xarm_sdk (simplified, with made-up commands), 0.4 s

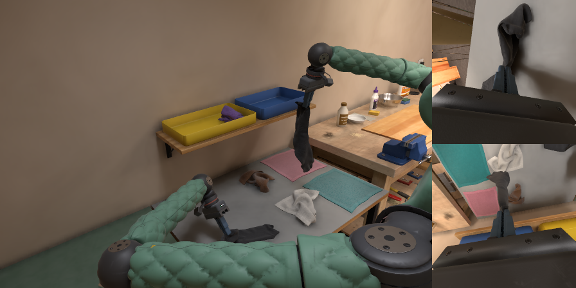R 683 -272 469, 21 0 -98, 0 100 0, 3. L 649 198 68, -58 -12 -81, 79 15 -59, 2. Camera -49 678 856, 75 -50 -43, -57 -82 -6
right.set_servo_cartesian([682.9, -272.3, 468.6, 179.8, 12.0, -179.8])
right.set_gripper_position(20)
left.set_servo_cartesian([648.8, 198.0, 67.6, -144.0, 0.1, 101.1])
left.set_gripper_position(19)

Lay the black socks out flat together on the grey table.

right.set_servo_cartesian([683.6, -272.4, 468.1, 179.8, 12.0, -179.8])
right.set_gripper_position(24)
left.set_servo_cartesian([681.3, 203.3, 41.5, -133.7, 0.3, 100.3])
left.set_gripper_position(29)
